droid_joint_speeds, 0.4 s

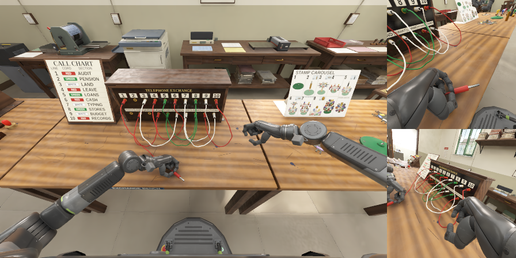R joints 43 73 -54 104 125 -34 -33, 449 -242 150, 2 52 -85, 77 53 35, 7, tips 18 31 107, 18 63 108, 6 43 74, -10 40 66, -22 39 60. L joints 17 44 -41 111 66 -50 13, 354 93 4, -28 -42 -86, -84 55 0, 0, tips 18 -36 106, 21 -53 108, 7 -43 68, -10 -40 61, -21 -40 55. Torso joints 319. Base. Head 0 46. Camera 83 -1 610, 68 0 -73, 0 -100 0

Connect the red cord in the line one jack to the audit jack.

[0.00, 0.00, 0.00, 0.00, 0.00, 0.00, 0.00, 0.93, 0.000, 0.000, 0.000, 0.000, 0.000, 0.000, 0.000, 0.000, 0.000, 0.000, 0.000, 0.000, 0.000, 0.000, 0.000, 0.09, 0.06, 0.06, 0.17, 0.02, -0.14, 0.17, 1.00, -0.001, 0.008, 0.003, -0.002, -0.009, 0.006, 0.000, -0.003, -0.008, 0.000, -0.002, -0.003, -0.001, -0.003, -0.005, 0.000, 0.000, 0.000, 0.000, 0.00, 0.00]
